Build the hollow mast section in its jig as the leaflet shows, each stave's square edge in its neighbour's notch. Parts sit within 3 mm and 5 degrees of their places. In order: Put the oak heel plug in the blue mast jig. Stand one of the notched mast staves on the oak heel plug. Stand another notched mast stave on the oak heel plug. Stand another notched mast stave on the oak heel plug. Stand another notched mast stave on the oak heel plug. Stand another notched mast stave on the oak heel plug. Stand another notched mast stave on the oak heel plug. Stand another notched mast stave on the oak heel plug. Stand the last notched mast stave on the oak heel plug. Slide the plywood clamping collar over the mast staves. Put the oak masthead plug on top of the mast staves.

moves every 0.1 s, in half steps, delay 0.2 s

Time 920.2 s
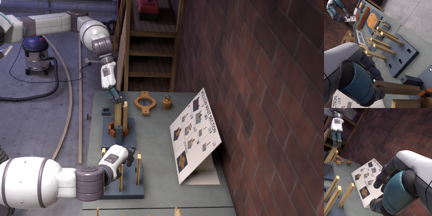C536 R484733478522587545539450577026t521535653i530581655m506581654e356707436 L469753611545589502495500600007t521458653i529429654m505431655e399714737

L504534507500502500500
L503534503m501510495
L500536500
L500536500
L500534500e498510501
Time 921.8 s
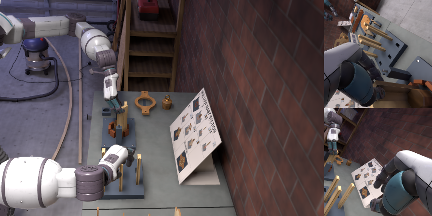C536 R484733478522587545539450577026t521535653i530581655m506581654e356707436 L471771615545589499501501600007t521458653i529429654m505431655e395722740

Lt500500499i500499500m500499500
Lt500500499i500499500m500499500
Lt500504500i500495500m500494500
Lt500508500i500490499m500488499
Li500492500m500490500
Lt500503500
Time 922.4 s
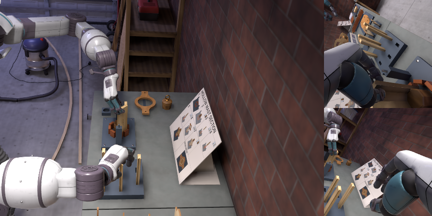C536 R484733478522587545539450577026t521535653i530581655m506581654e356707436 L471771615545589499501501600013t521461653i529427654m505428655e395722740

Lt500499500
Lm501500500
hold
hold
L500488500
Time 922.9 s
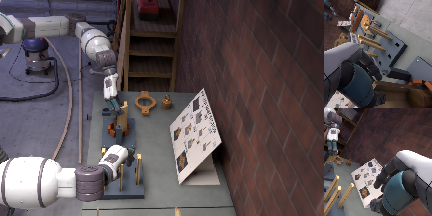C536 R484733478522587545539450577026t521535653i530581655m506581654e356707436 L471771615545589499501501600027t521466653i529418654m505419655e395722740

L500470500
L499442498500498500500
L498416492500492500500
L497414478500484500500e523460486
L495436458500472500500
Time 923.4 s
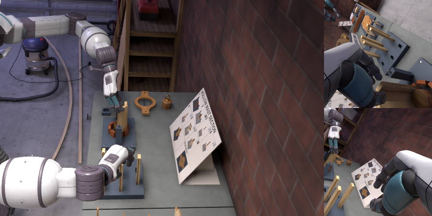C536 R484733478522587545539450577026t521535653i530581655m506581654e356707436 L471765615546589499500501600026t521466653i529418654m506419655e396720740

L493464439500464500500
L494476428502458499500
L492488418502454499500
L490494411501448497500
L489498403501444497500e580498371
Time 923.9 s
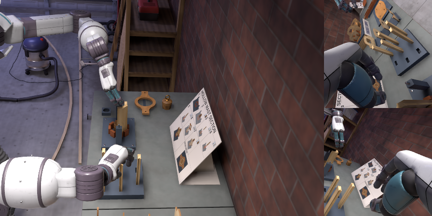C536 R484733478522587545539450577026t521535653i530581655m506581654e356707436 L469749603544589511474501597026t521466653i529418654m506419655e406713729

L489500394501442497500e581492348
L489500388502440499500e575492329
L489502388502438499500e562496316
L491500387504438499500e547486313
L490502390504438499500e531454316
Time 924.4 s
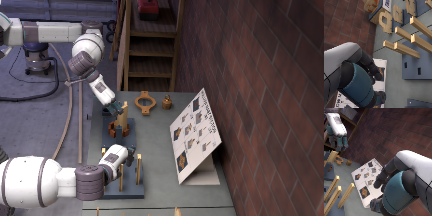C536 R484733478522587545539450578026t521535653i530581655m506581654e356707436 L466749578532589532429500571026t521466653i529418654m506419655e427713693

L488502392503440497500e516420322
L490502396503440497500e501408327
L491512413504444499500e488426346
L496522436502450499500e483470377
L500542462499462498500e487514420
